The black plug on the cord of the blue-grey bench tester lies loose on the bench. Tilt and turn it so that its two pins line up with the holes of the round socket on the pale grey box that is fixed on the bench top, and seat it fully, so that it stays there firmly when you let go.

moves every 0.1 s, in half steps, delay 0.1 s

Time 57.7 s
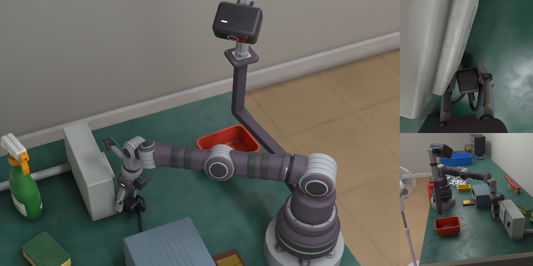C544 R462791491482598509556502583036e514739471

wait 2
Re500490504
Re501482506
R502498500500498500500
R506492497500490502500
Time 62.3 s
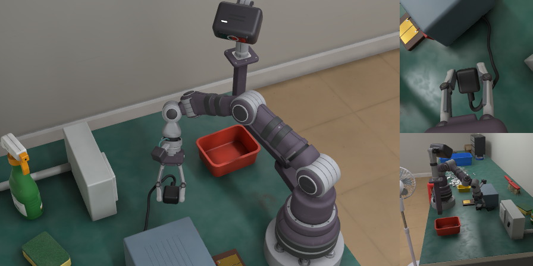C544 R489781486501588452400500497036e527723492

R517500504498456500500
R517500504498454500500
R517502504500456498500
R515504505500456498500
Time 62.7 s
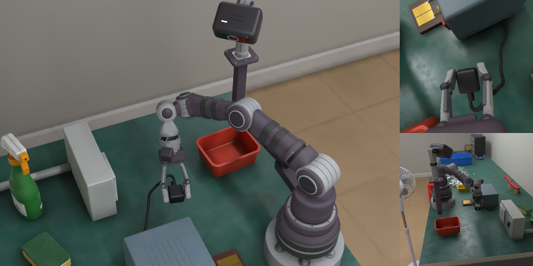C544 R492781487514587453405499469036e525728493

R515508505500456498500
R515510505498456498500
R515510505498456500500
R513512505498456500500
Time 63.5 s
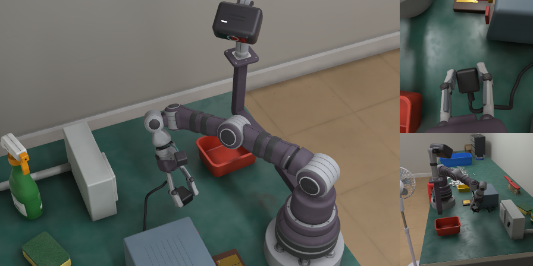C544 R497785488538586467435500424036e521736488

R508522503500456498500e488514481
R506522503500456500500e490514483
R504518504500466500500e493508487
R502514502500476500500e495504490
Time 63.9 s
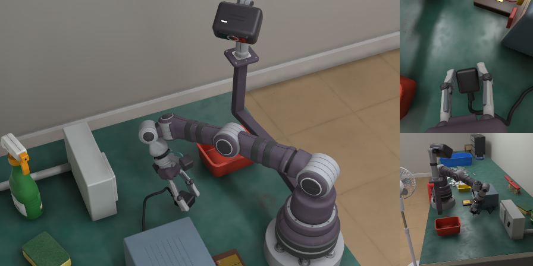C544 R498789489547586479459500409036e519739485

Re497502494
hold
hold
R500502500500500500522
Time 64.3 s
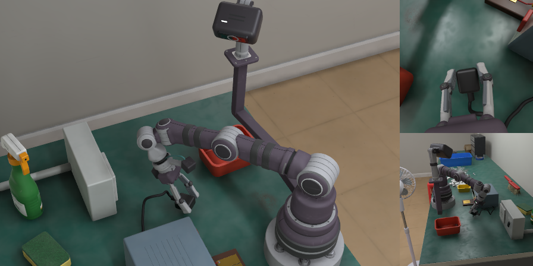C544 R498790489548586481464500407036e519739484

hold
hold
hold
hold
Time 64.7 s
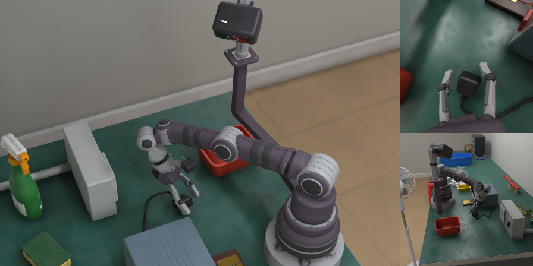C544 R498790489548586481464500407051e519739484

hold
hold
hold
R504482500
R508468497
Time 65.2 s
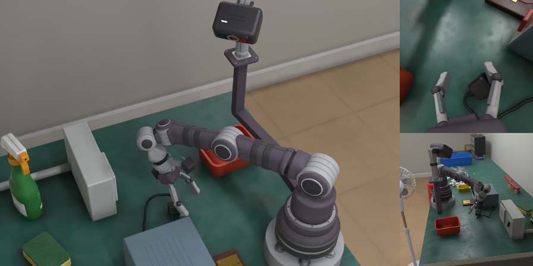C544 R498790489548586481464500407058e519738484

R508464497502508502500
R504472498504518504500
R498476498507530505500
R494478499509538507500
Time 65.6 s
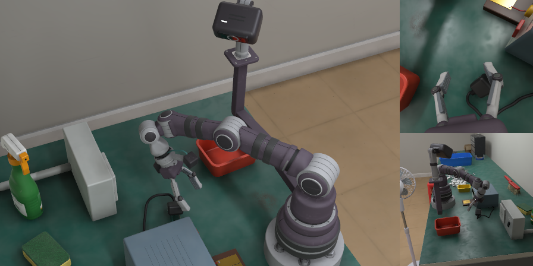C544 R499784489545587480458501409058e520730485

R492478499509542507500
R490482499511542507500
R488486499511542509500
R486488501511544509500
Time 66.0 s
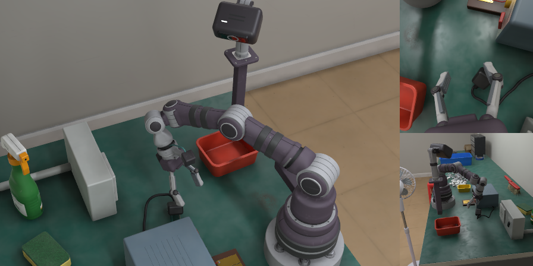C544 R497780489534590475434504425058e522723486

R484492502511544509500
R484496502511544509500
R484498502511542509500
R482500502511542509500
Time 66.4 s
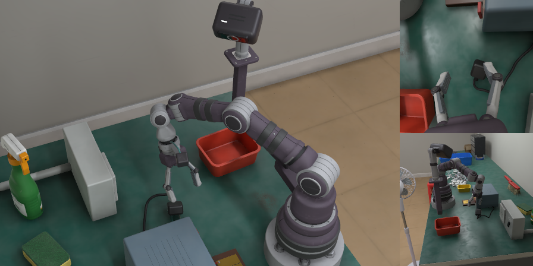C544 R495779489522594473416504446058e524718485

R484502502511542509500
R484504500511544509500
R486506499511542509500
R488506501511542507500
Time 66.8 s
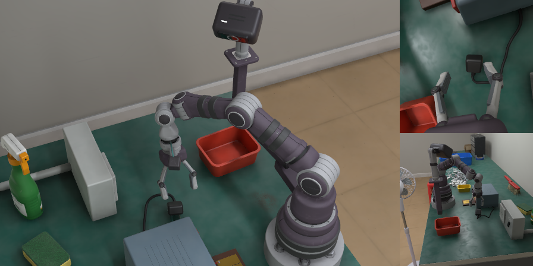C544 R492780489512596475406503467058e525714483

R492506501511536507500
R496504500509528505500
R498502500504516504500
hold
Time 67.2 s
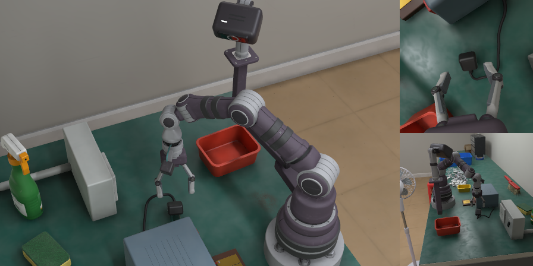C544 R491781489503598479401500487058e526711481

hold
hold
R498520500494500499500
R498540500490500499500
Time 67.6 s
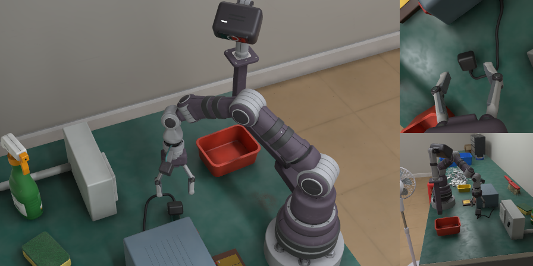C544 R491782489503598479401500489058e526712482

R498556498488498499500
R499558494490498501500
R499544494
R499526494498500500500
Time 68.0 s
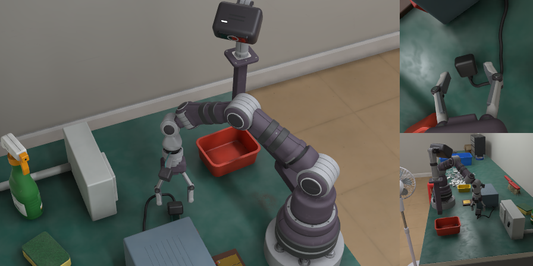C544 R490791488503596472401500488058e524719485

R500512498
hold
hold
R500500500500500500460
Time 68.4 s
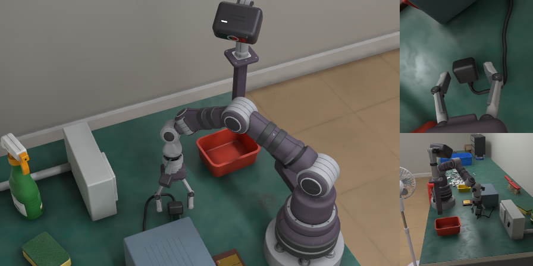C544 R490793488503596472401500488058e523720485

R500500500500500500460
R500500500500500500460
hold
R500500500500500500460
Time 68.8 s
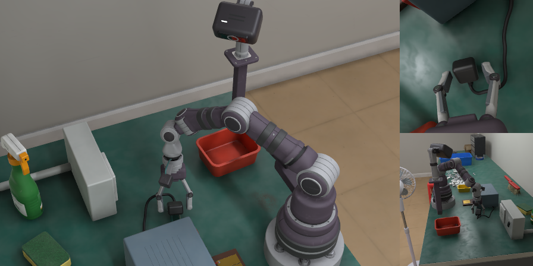C544 R490793488503596472401500488044e523720485

R500498500500500500460
R500498500500500500464
hold
hold
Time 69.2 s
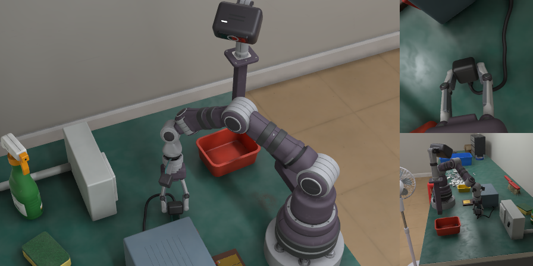C544 R490793488503596472401500488035e523720485

hold
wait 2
Re509496511
hold
Re514498517
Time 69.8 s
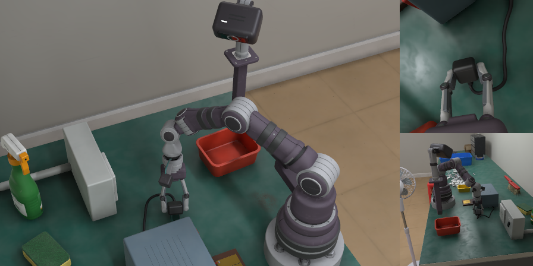C544 R490793488503596472401500488035e524719486

R500500500
R500500498500496500500e507504513
R500496498502482500500
R498490500502466500500
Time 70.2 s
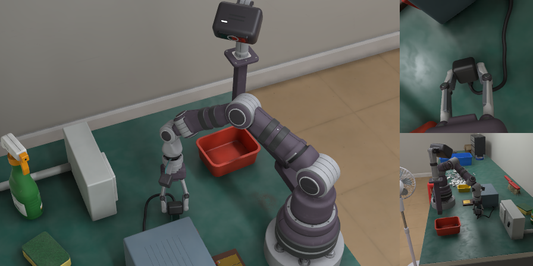C544 R490793488504596472401500485035e525720488

R496486500502448502500
R494484501502434502500
R494482501502426502500
R494482501502424500500
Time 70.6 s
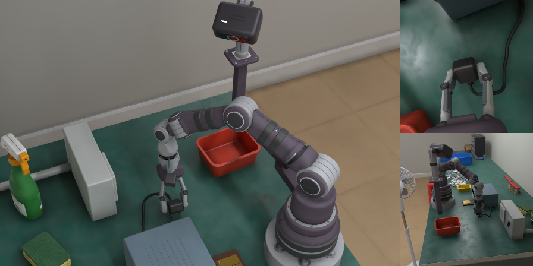C544 R489790488512597477413499451035e522720484

R494484501502424500500
R492486501502424500500
R492486503500424500500
R492486503498424498500
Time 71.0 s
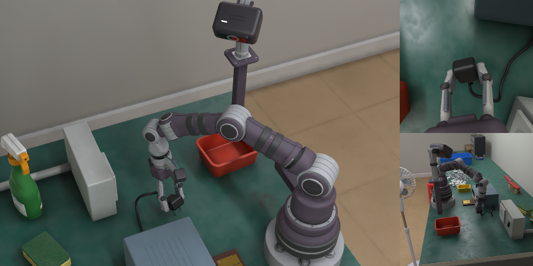C544 R488787488520597485440500420035e519722480

R492488503498424498500
R490488503500424496500
R490490503500424496500
R490490503499426494500
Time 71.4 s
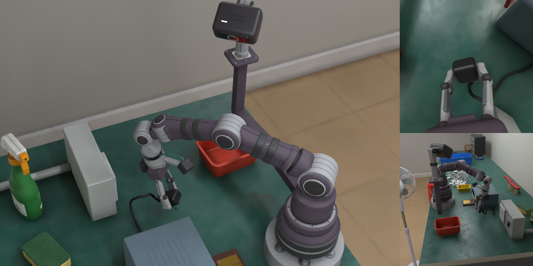C544 R487785489526596495482500402035e517726477

R490492505499426494500
R488492505501424492500
R488492505503424492500
R488494505503424492500
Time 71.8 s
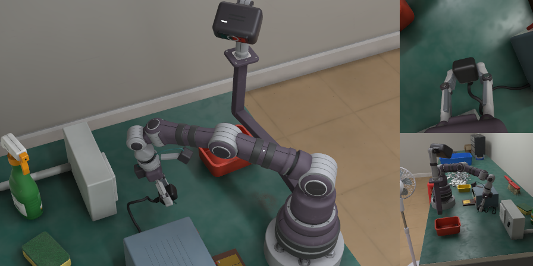C544 R485783490529595508528500404035e516729474

R488494505505426491500
R488494505507426489500
R488494505509424489500
R489496507509424491500
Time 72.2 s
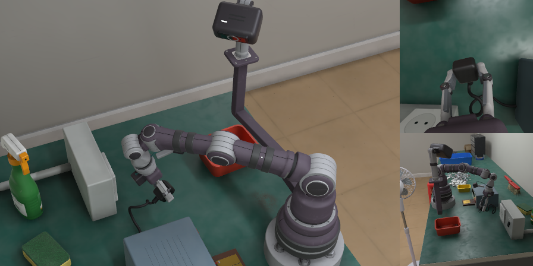C544 R483782491526593527572500431035e515730470

R489496507511426491500
R489496509513426493500
R489498509515426492500
R491498509516428494500
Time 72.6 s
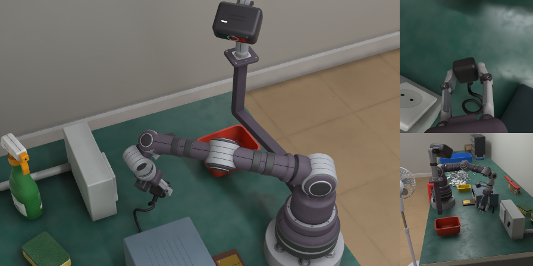C544 R481782493516589542594500465035e514728462

R489496509518428496500
R485494512518428500500
R483492512521426504500
R483492514521426508500
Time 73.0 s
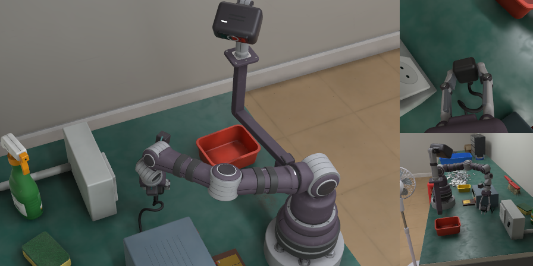C544 R479782494494584555599499514035e516734446

R486494516523426510500
R486496518523426512500
R488498517523428512500
R488498517522428514500
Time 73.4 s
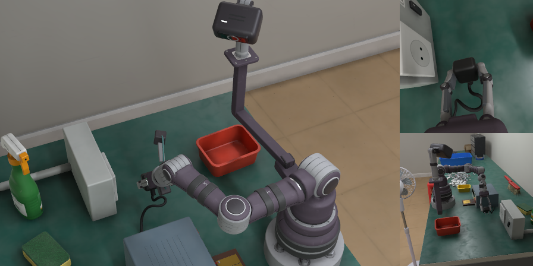C544 R476781497463575555583500556035e521743437

R488500517520428516500
R486502520516428520500
R486504520514428523500e478512544
R486504520512428523500e471512567
